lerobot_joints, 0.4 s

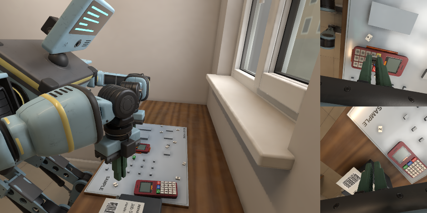R joints 134 59 -90 114 -82 95 -94, 478 -289 114, 0 0 -100, 52 86 0, 6. L joints 119 16 -82 109 86 -98 1, 430 9 59, 0 0 -100, 100 -2 0, 9. Torso joints 282. Base. Camera 613 -682 460, -8 94 -34, 99 10 4
{"right_j1.pos": 134.4, "right_j2.pos": 59.0, "right_j3.pos": -90.2, "right_j4.pos": 113.7, "right_j5.pos": -82.1, "right_j6.pos": 95.5, "right_j7.pos": -93.8, "right_grip.pos": 5, "left_j1.pos": 118.5, "left_j2.pos": 15.8, "left_j3.pos": -81.7, "left_j4.pos": 108.6, "left_j5.pos": 86.3, "left_j6.pos": -98.3, "left_j7.pos": 1.0, "left_grip.pos": 9, "t1.pos": 281.7, "forward.pos": 0.0, "left.pos": 0.0, "turn_left.pos": 0.0}

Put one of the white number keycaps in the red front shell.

{"right_j1.pos": 134.4, "right_j2.pos": 59.0, "right_j3.pos": -90.2, "right_j4.pos": 113.7, "right_j5.pos": -82.1, "right_j6.pos": 95.5, "right_j7.pos": -93.8, "right_grip.pos": 7, "left_j1.pos": 118.0, "left_j2.pos": 15.7, "left_j3.pos": -82.1, "left_j4.pos": 108.3, "left_j5.pos": 85.8, "left_j6.pos": -98.0, "left_j7.pos": 0.8, "left_grip.pos": 6, "t1.pos": 281.7, "forward.pos": 0.0, "left.pos": -0.2, "turn_left.pos": 0.0}
